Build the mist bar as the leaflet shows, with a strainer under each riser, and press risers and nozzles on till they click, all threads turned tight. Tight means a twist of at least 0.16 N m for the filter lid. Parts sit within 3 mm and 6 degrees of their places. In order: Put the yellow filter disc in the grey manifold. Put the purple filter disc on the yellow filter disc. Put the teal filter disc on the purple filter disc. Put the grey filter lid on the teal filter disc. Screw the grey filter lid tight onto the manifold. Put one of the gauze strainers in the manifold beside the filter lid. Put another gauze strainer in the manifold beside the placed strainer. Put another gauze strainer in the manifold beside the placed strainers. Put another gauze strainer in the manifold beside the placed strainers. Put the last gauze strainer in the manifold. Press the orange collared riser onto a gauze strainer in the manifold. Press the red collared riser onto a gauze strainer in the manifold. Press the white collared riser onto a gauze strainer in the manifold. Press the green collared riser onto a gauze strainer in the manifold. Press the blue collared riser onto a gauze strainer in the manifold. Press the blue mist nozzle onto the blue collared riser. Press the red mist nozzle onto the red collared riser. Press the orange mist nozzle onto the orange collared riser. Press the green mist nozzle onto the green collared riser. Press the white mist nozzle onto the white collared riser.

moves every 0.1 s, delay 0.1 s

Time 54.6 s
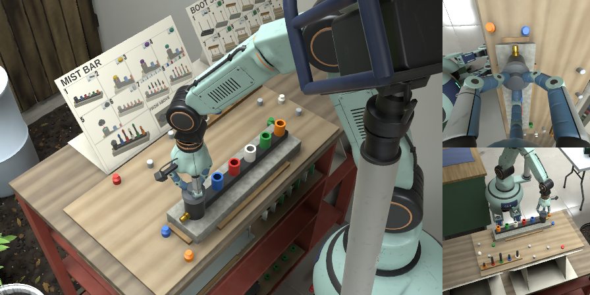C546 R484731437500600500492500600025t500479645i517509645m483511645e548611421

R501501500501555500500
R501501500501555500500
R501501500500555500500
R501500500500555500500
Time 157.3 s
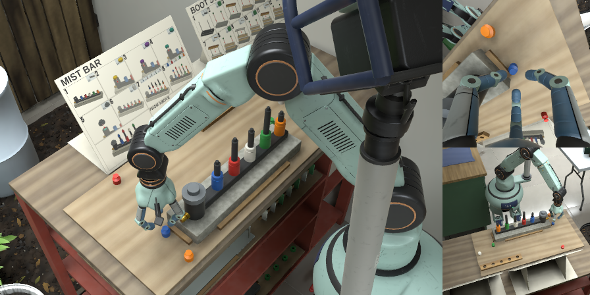C546 R464751426501600500407501536037t500473646i523513646m477513646e524626420

R500507500500502501500
hold
hold
R501504501
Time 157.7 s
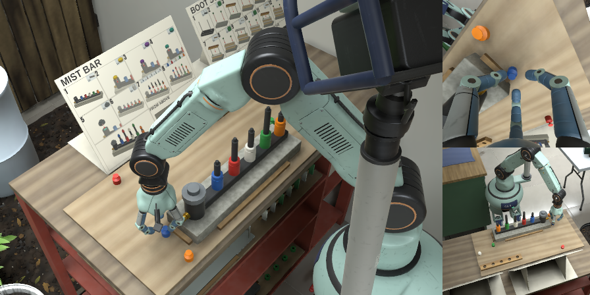C546 R464753426500600500407500537037t500473646i523513646m477513646e523627420

R501509501
R501515500
R500518500
R500517500
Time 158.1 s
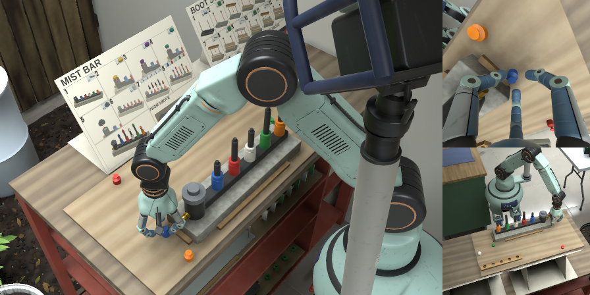C546 R464758426500600500407500537037t500473646i523513646m477513646e521630420

R500513500
R500508500
R500503500
hold
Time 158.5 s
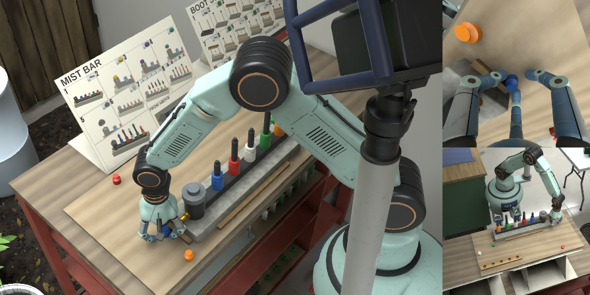C546 R464762426500600500407500537037t500473646i523513646m477513646e519632421

Rt500505500i495497500m505497500
Rt500503500i498499500m501499500
Rt500504499i494497498m506497498
Rt500504500i496498500m504498500
hold
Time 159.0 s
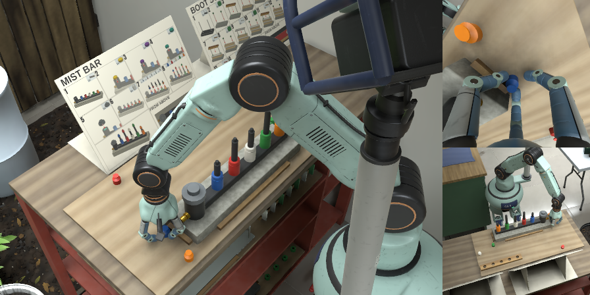C546 R464762426500600500407500537029t500477646i519511646m481511646e519632421

Rt500503501i498499501m502499501
Rt500498500i496498500m498501500
Rt500502499i498499499m503498499
Rt500505498i494497497m507495497
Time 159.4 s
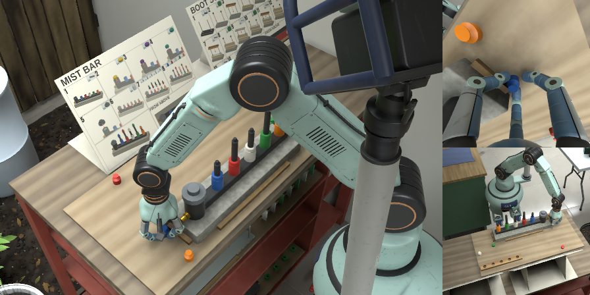C546 R464762426500600500407500537025t500478647i515509647m482511647e519632421

Rt500506498
Rt500504499i498499499m504497498
hold
Rt500504498i499499499m503495498
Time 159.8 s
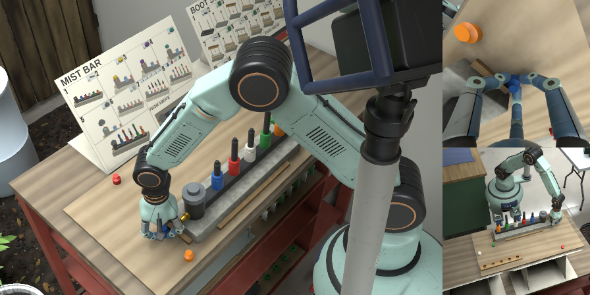C546 R464762426500600500407500537019t500480646i512507644m485511646e519632421

Rt500505498i498498499m504494498
Ri497498499
R500498500t500506498i497498499m505494497
R500486500500499500500
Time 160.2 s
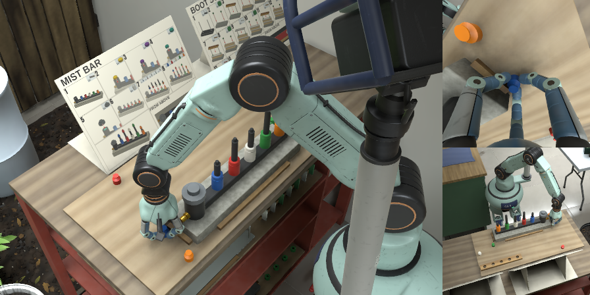C546 R464762426500600500407500537018t500481646i512507644m485510646e519631421

R500471500
R501458500500497500500m505493497
R501450500500494500500
R500446500500493499500
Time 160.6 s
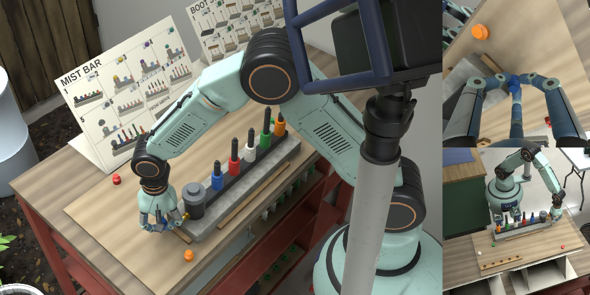C546 R464748426499600500406499534018t500481646i511507644m485510646e528623419

R500446500500493499500t500507497i496498498m507493496
R501446501500494499500t500508497i495497498m508492496
R502446502500494500500i494497497m508491495
R503446502500493500500i495497497
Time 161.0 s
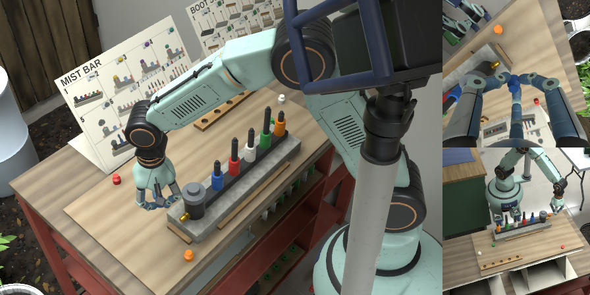C546 R464725427500600501403500524017t500481646i511507644m485510646e539614417

R504446503500493499500
R506447505500493499500
R509449507500493499500
R516451512500494499500
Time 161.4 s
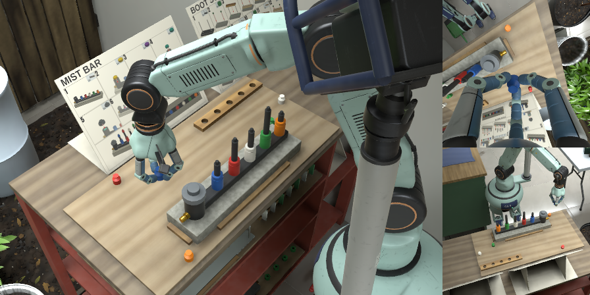C546 R467701428499600501401499514017t500481646i510506644m484509646e550609416

R522455517500494499500
R526458520500493500500
R528461522500493500500
R530462523500494499500
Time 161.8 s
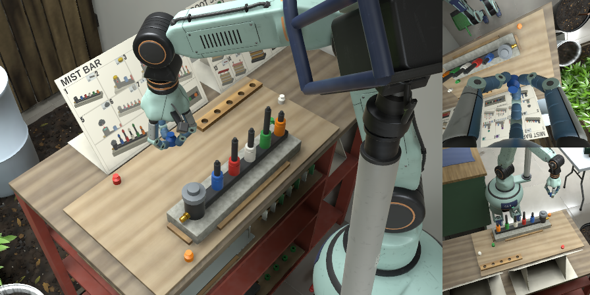C546 R476682436499600500400499504017t500481646i510506644m484509646e562604416

R530463523500494499500
R531465524500493499500
R532471525500493499500
R527498521500494499500
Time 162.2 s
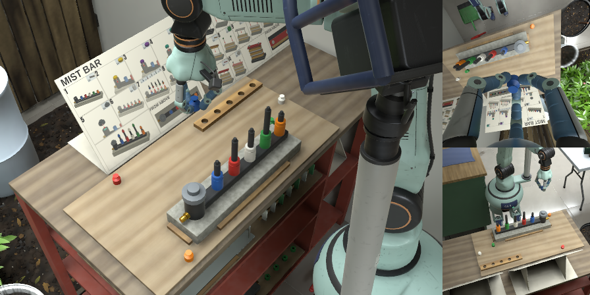C546 R490666446499600500400499494017t500481646i510506644m484509646e573602414

R519529515500494499500
R511547510500493499500i498498499m506492496
R505552505501493500500i497498498m507491495
R502553502501493500500t500509496i496497498m508491495
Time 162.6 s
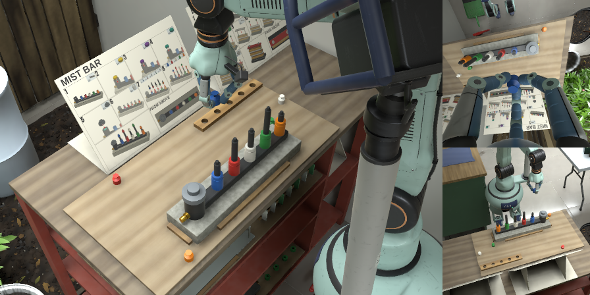C546 R497678452500600499401500484017t500481646i511506644m484509646e574602414

R502554501500494500500
R501554501500494500500
R500552501501493500500
R500544500501494500500
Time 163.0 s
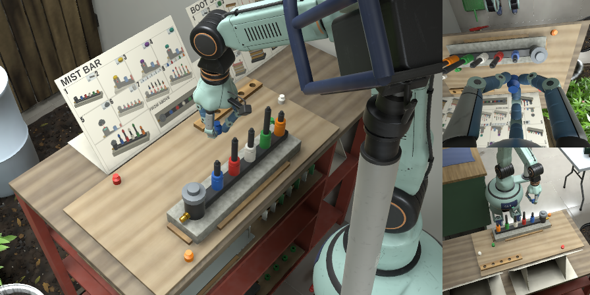C546 R498702452500600500403500474017t500481646i511506644m484509646e567603418

R501535499500496500500
R501520500
hold
Rt500507497i498498499m506492496
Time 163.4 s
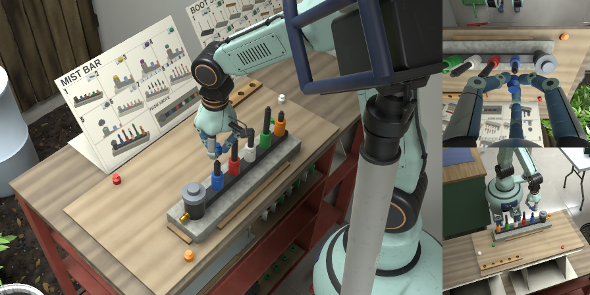C546 R498714452500600500405500469017t500481646i511506644m484509646e563605420

Rt500506498i500499500m505493497
R500501499500500501500t500508497i499498499m506492496
R500508499502500502500t500509496i496497498m508491495
R500514498504500503500
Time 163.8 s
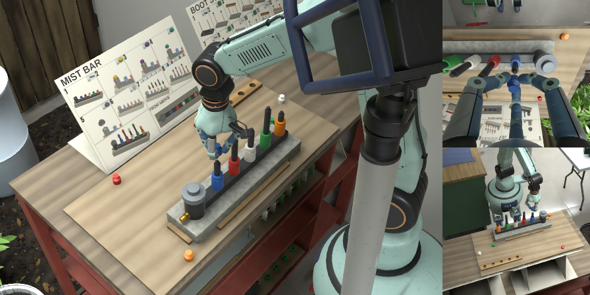C546 R498715452499600500405500469018t500481646i511506644m484509646e564604420

R500514498
R500512499t500510495i495497497m509490494
R500510500t500509496i496497498m509490495
R500508501
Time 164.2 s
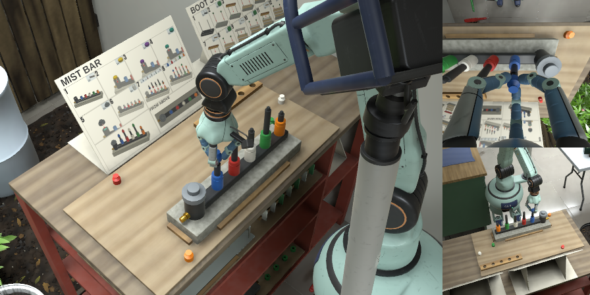C546 R498721452497600504405499469017t500481646i511506644m484509646e562605420

R500508500
R500510500t500510496i495497497m509490494
R500512500t500511495i493496496m511489493
R500513500t500512495i492495496m512488493
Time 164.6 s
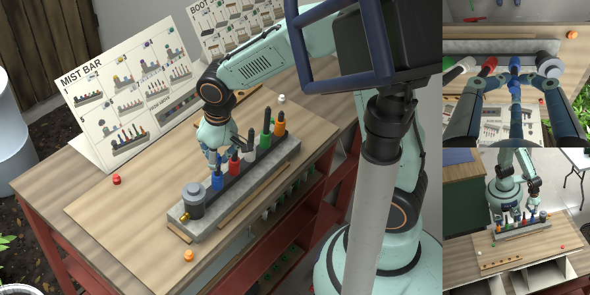C546 R498723452497600504405498469016t500482646i511506644m485509646e560606421

Ri491495495m513488492
R500506500
Ri490495495m516492492
hold
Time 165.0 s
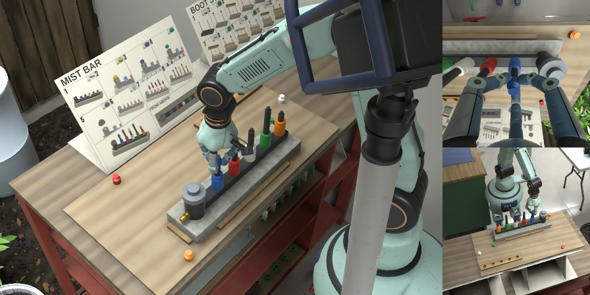C546 R498725452497600504405498469016t500482645i510506643m485509645e560606421

R500505500
R500501500
R500497500
R499497500
Rt500509496i492496495m512491493
Rt500511495i490495494m514490492
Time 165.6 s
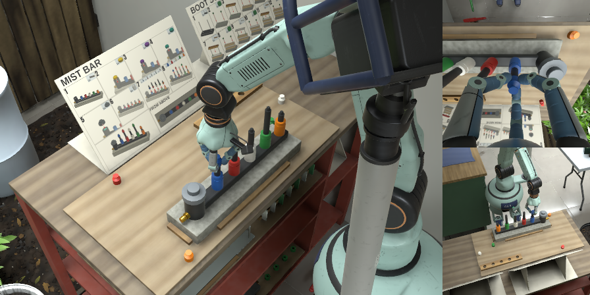C546 R498724452497600504405499469016t500482646i511506644m484509646e560606421

Ri489494494
R500500500
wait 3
Rt500510495i491496495m513492493
Rt500504498i496498498m505496497
Rt500499500i501500500m499500500
Rt500497500i502501500m498501500
Rt500496500i504502500m496502500
Rt500492500i510506501m493504500
Rt500494500i510506502m494504500
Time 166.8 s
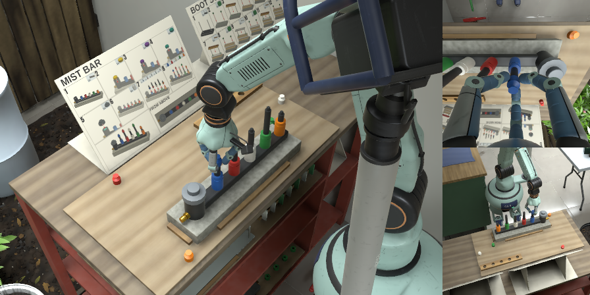C546 R498724452497600504405498469026t500476646i515508644m480511646e560606421

Ri508505502
R500499500
R500489500
R499475500
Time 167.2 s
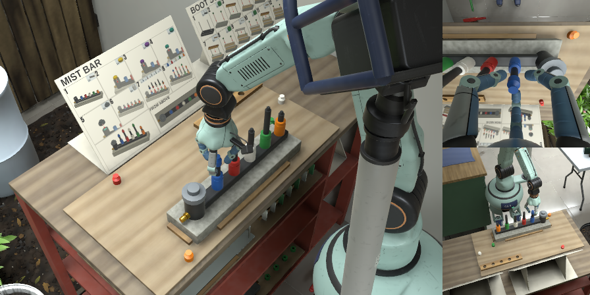C546 R498722452497600504405498469038t500473646i523513646m476514646e561605421

R493464501
R484460504i501501500
R470472508
R458489511499500499500
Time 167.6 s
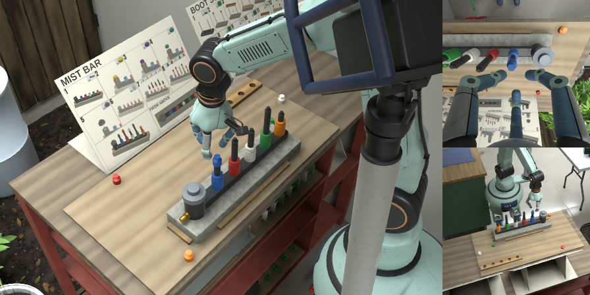C546 R491708454497600504405498469039t500473646i523513646m476514646e563605419

R452504513
R451512513
R453519512
R455523512499500500500
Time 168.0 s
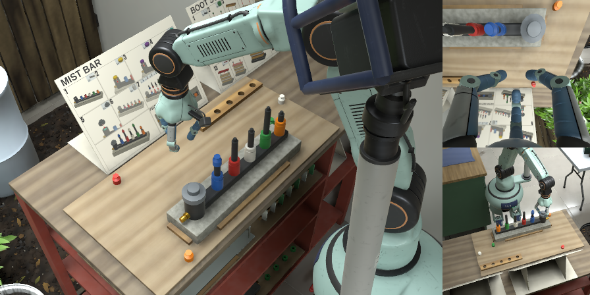C546 R471712459499600503405500469039t500473646i524514646m476514646e545613426

R456526512
R458529511
R460531510
R462533510500500501500
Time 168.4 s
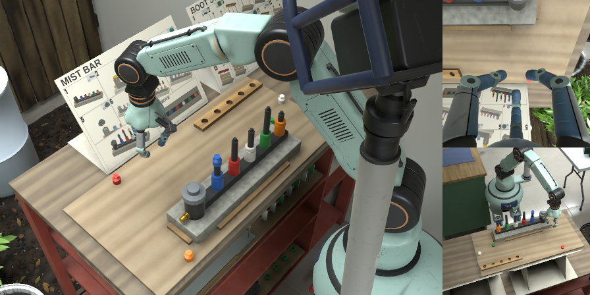C546 R452724464500600501405500469039t500473646i524514646m476514646e527627433

R463535510
R463537510
R464539510500500500500
R467540509
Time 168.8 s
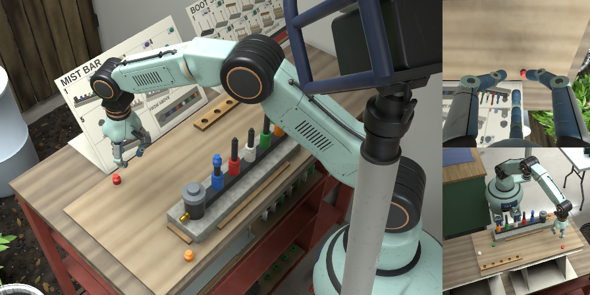C546 R437739468500600501405501469039t500473646i524514646m476514646e513647437

R474536507
R482531504500500501500
R490519502
R496508501
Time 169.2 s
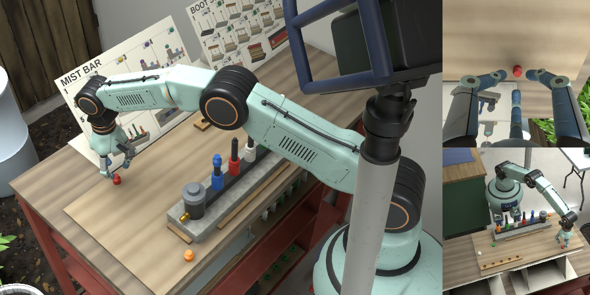C546 R428752470501600500405501470039t500473646i524514646m476514646e505663439

hold
hold
R500514500
R500526500t500503500i498499500m503498500
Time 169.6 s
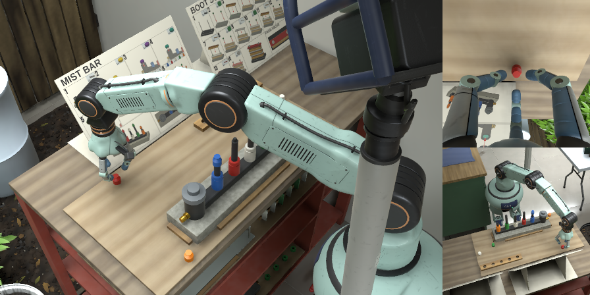C546 R428754470500600501405500469039t500473646i524514646m476514646e505664439

R501526500499499500500t500502499i496498499m503498499
R500516500t500502500i498499500m502499500
R500508500t500502499i497498499m502499499
Rt500501501i500500501m500500501
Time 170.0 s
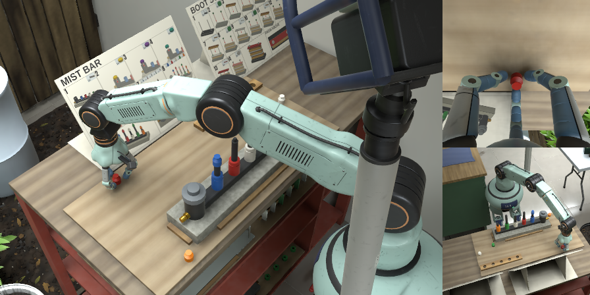C546 R428762470500600500405500469033t500475646i521512646m479512646e504668440

R500500500t500501500i497498499m503499499
Rt500502501i498499501m502499501
Rt500506501i497498501m508496501
Rt500504501i497498501m502499501
Rt500505500i496497500m504498500
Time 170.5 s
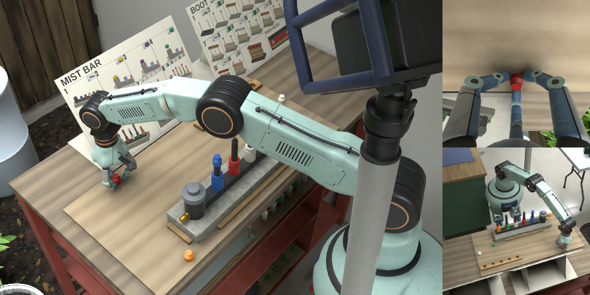C546 R428762470500600500405500469025t500479647i518511647m483510647e504668440

Rt500502499i498499499m502499499
Rt500505498i495497497m506496497
Rt500508496i491495495m510494495
Rt500509497i489494495m511493495
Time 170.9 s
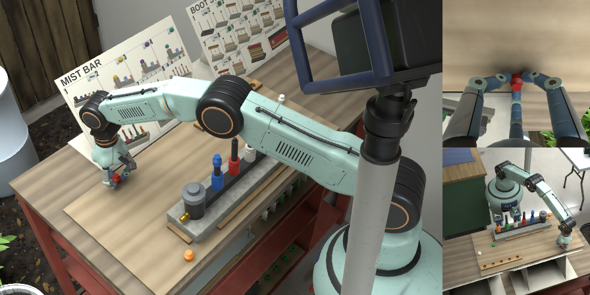C546 R428762470500600500405500469020t500482646i516509646m485509646e504668440

hold
hold
Ri491494495
Rt500508496
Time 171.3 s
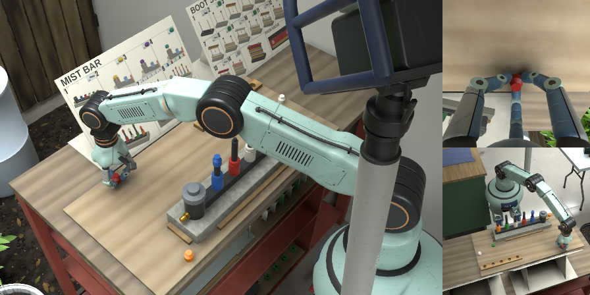C546 R428762470500600500405500469018t500483647i515509646m486508646e504668440

hold
R501498500
R504488500
R509477500
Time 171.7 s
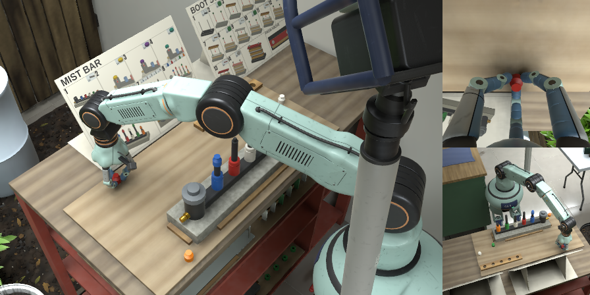C546 R429761470500600500405500469018t500483646i515508646m486508646e505666440

R521470499
R533468498
R540469498
R543471498
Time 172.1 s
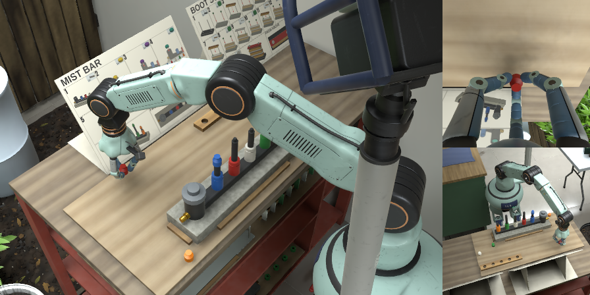C546 R439748470499600500405499469018t500483646i515508646m486508646e514646439

R543472498
R542472498
R542473498
R543473498
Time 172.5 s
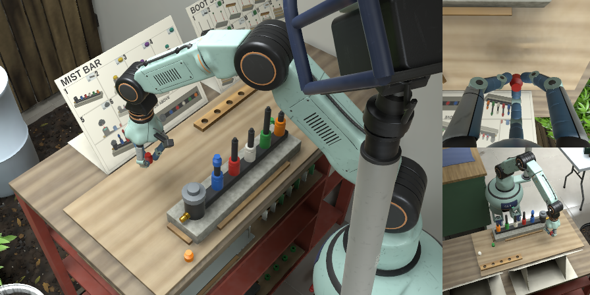C546 R457736469499600500405499469018t500483646i515508646m486508646e528628436

R543473498
R543472498
R542473497
R543473498
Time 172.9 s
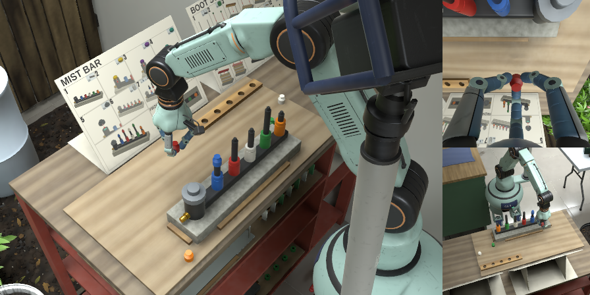C546 R476725468499600500405499469018t500483646i515508646m486508646e544615431

R543473498i491494496m511495495
R543472498
R543473498
R543476498
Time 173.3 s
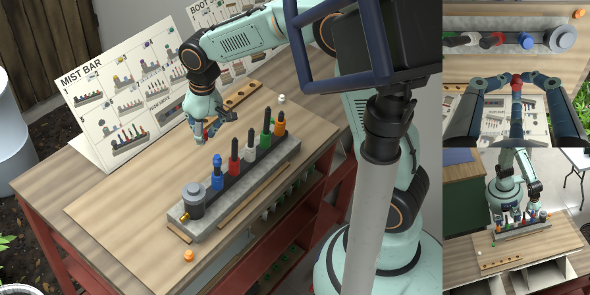C546 R494713467499600500405499469018t500483646i516508646m487509646e560606424

R537483498
R529492498
R516498499m509493495
hold
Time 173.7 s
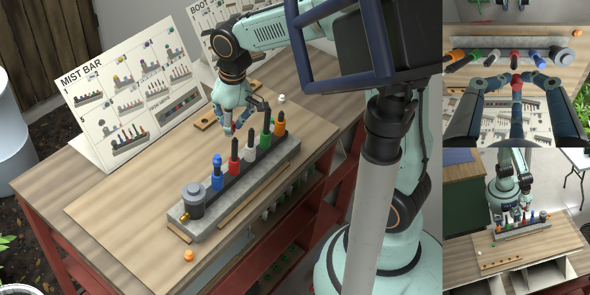C546 R509707466499600500405499469018t500484646i516508646m487509646e570603419

hold
hold
R499507501497500498500t500509496i487494494m511493494
R499513501495500496500t500511495i485493492m514491492
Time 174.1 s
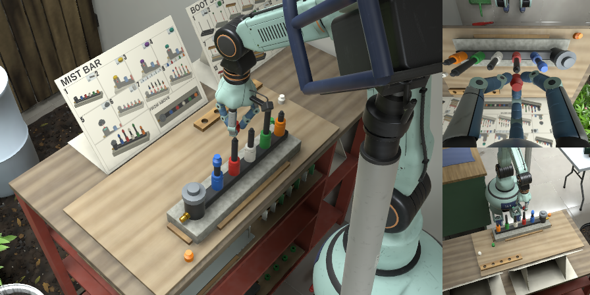C546 R509707466500600499405500469018t500483646i516508646m487509646e569603420

R499514501t500511494i484492491
R500512500499500499500
R501510499i485492492
R500508500
